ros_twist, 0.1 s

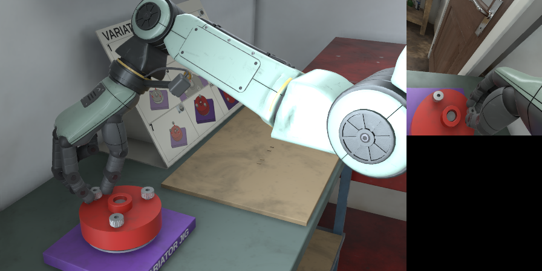R 681 -13 894, 0 0 -100, 61 79 0, 10, tips 19 41 148, 30 70 150, 8 70 149, -13 49 71. Camera 238 451 1278, 44 -79 -43, -88 -48 0

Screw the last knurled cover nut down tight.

twist: {linear: {x: -0.005, y: 0.002, z: 0.000}, angular: {x: 0.01, y: 0.01, z: -1.35}}
gripper: {position: 0.000}
thumb: {thumb_x: 0.000, thumb_y: 0.000, thumb_z: 0.000}
index: {index_x: 0.000, index_y: 0.000, index_z: 0.000}
middle: {middle_x: 0.000, middle_y: 0.000, middle_z: 0.000}
ring: {ring_x: 0.000, ring_y: 0.001, ring_z: -0.010}
